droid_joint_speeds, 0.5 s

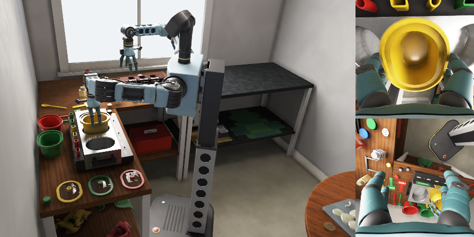R joints 140 63 -126 113 -67 92 88, 418 -282 340, -1 1 -100, -71 71 1, 112, tips 19 -66 131, 19 66 131, -19 66 131, -19 -66 131. L joints 96 21 -107 83 -81 76 -1, 507 62 167, -2 -1 -100, 48 -88 0, 112, tips 19 70 128, 19 -71 128, -19 -71 128, -19 71 128. Torso joints 752. Base. Camera -101 1433 1013, 10 -86 -49, -99 -15 6

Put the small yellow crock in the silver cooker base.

[0.00, 0.00, 0.00, 0.00, 0.00, 0.00, 0.00, 0.00, 0.000, 0.000, 0.000, 0.000, 0.000, 0.000, 0.000, 0.000, 0.000, 0.000, 0.000, 0.000, -0.14, -0.04, -0.06, -0.07, -0.09, -0.12, -0.01, 0.01, 0.000, 0.000, 0.000, 0.000, 0.000, 0.000, 0.002, -0.002, 0.000, 0.002, 0.002, -0.001, 0.000, 0.000, 0.000, 0.000]
